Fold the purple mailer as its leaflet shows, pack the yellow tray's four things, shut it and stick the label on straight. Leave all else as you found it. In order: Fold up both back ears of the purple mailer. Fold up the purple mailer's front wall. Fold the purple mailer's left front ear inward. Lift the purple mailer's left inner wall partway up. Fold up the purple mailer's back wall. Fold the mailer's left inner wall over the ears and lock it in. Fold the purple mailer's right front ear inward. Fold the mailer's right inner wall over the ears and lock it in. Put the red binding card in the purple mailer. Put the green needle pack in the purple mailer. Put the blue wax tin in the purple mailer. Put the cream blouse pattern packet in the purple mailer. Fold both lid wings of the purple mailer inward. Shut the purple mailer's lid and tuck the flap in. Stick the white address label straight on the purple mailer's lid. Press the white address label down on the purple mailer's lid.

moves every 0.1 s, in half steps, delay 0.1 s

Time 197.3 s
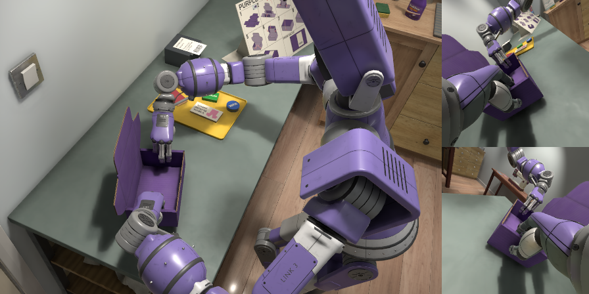C548 R474736444500598479499479402005t517539623i523559624m506559624r490543556e540690498 L473735390501598521499521402005t516462623i524443625m507442624r490456556e526693311

B499486514
Lt503484494m499508496 B499493507
hold
hold
hold
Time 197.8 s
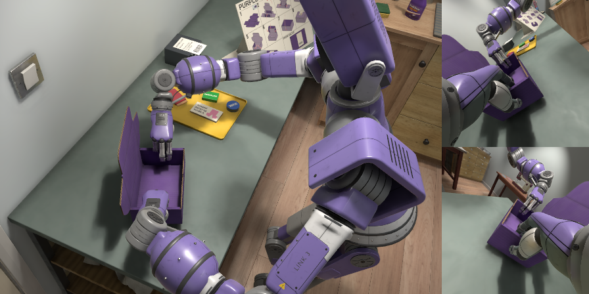C548 R474736445501598479503479402005t517539623i523559624m506559624r490543556e537690503 L476735391500598521503521402005t517462623i524443625m506442624r490456556e532693315

hold
hold
R508502523500502500500 L502504524500502500500
R514506546500506500500 L504506548500506500500
R516508560500506500500 L504508562500506500500
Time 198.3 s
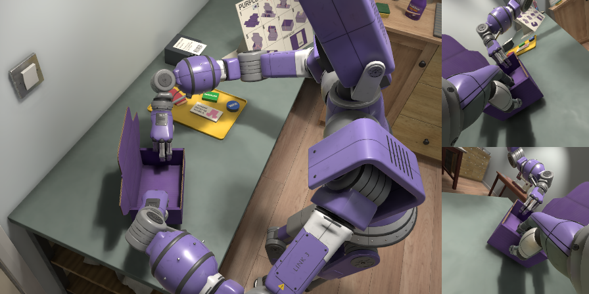C548 R474736448501598480502480402005t517539623i523559624m506559624r490543556e540690505 L476736394500598521502521402005t517462623i524443625m506442624r490456556e530694317

R516510558500506500500 L504508562500506502500
R516508556500506500500 L504508560500506502500
R518508556500506500500 L504508560500506500500
R516508556498506500500 L504508558500506500500
R515508552498506500500t500511496i500496498m500496498 L503508556502506502500t502487495i499505498m499506497
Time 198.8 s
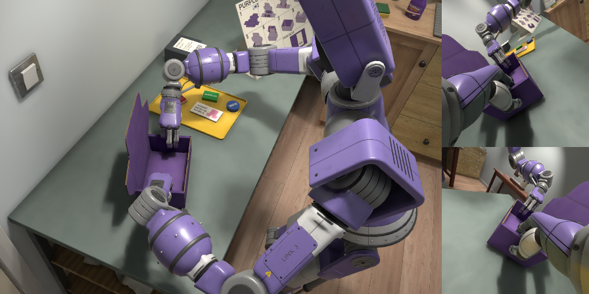C548 R478738462499598480497480402005t516539623i523559624m506559624r490543556e546690512 L477738409501598520497520402005t517462623i524443625m506442624r490456556e526698326

R510506533500504500500t500504499i500499500m500498500 L502506536t501496499i500502500m500502499
Rt500499500i500501500m500501500 Lt500501500i500499500m500499500
Rt500499500i500501500m500501500 L500500502500500500500t500501500i500499500m500499500
Rt500499500i500502500m500502500 Lt500501500i500498500m500498500
Rt500499500i500503500m500503500 Lt500501500i500497500m500497500
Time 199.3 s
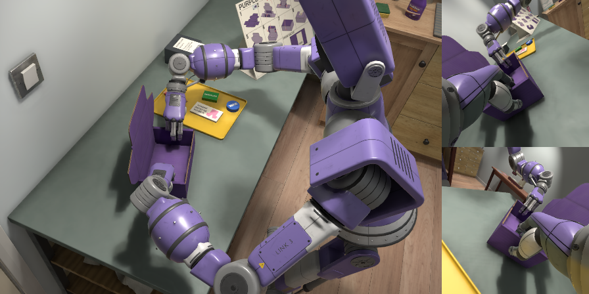C548 R480739469499598479494479402009t516536623i523560624m506560624r490543556e550689515 L477739416501598521494521402009t517465624i524441625m506441624r490456556e524699331

Rt500495500i500505500m500505500r500499501 L500500500t500505500i500493500m500494500r500501501
Rt499492500r500498505 Lt499507500i500493500m500494501r500502505
Rt499492501i500503501m500503501r500497507 Lt499507500r500501505
Rt499495501m500502501r500498507 Lt499504500r500501505
Ri500501501r500499505 Lt499501500m500499500r500501505
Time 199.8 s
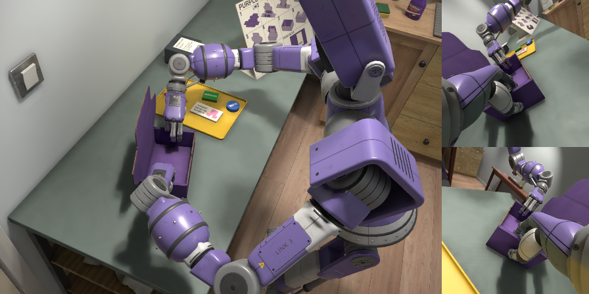C548 R480739469499598479494479402022t516529624i523565625m506565625r490541560e550690515 L477739416501598521494521402023t516472624i524434625m506434625r490458560e524699331

hold
Rr500500502 Lr500501503
hold
R500496500 L500496500
R500472500 L500470500
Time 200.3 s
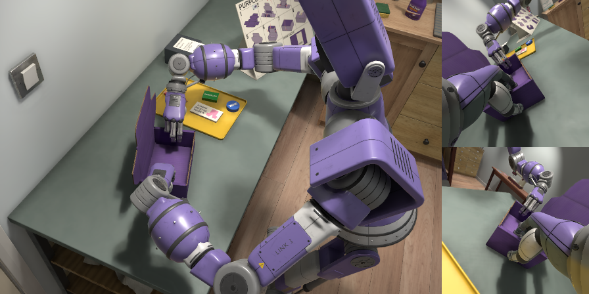C548 R480739469499598479494479402025t515527624i523566626m506566625r490540566e550689515 L477739416501598521494521402025t515473624i524433625m506433625r490460566e524699331

R500442500e501474518 L500442500
R500428500 L500430500
R500432500 L500432498
R500458500 L500458500
hold
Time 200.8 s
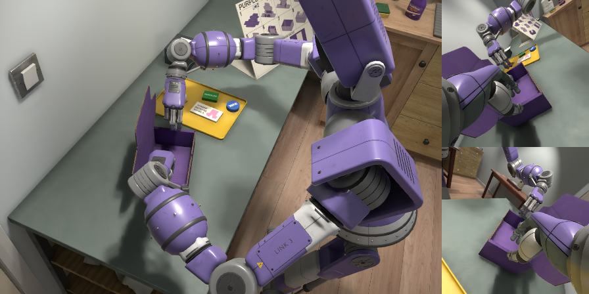C548 R480724469498598480494479402025t515527624i523566626m506566625r490540566e550684518 L477724416501598521494521402025t515473624i524433625m506433625r490460566e521695329

hold
L500500500
hold
hold
R502500500
R502498500 L502500498
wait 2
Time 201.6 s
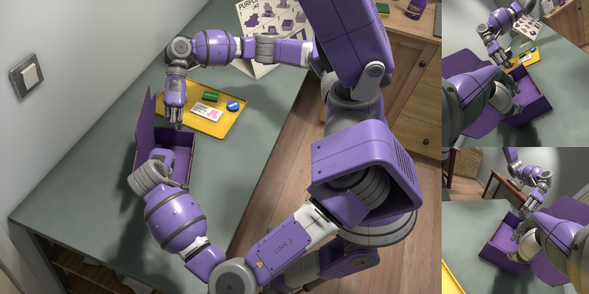C548 R481723469499598479494479402025t515527624i523566626m506566625r490540566e550684519 L477723416501598521494521402025t515473624i524433625m506433625r490460566e520694329

hold
R508496525502514500500 L501492455507490503500
R517494550502526500500 L501486411513478504500e560486411
R520490559502530500500 L496482391517474507500
R520490559502530500500 L484482395519472507500
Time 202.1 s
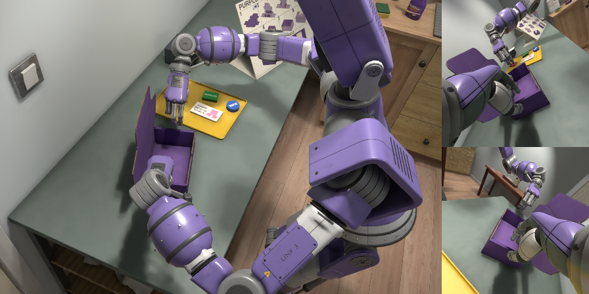C548 R483722476496598481482480404025t515527624i523566626m506566625r490540566e558681524 L477721404496596527504527404025t515473624i524433625m506433625r490460566e530692315

R516492560504530499500 L466482404519470507500
R515494554504528499500 L453482413519470507500
R510496535502518500500 L439482417521470507500
R504498511 L433482426519470507500
L422482432519468507500
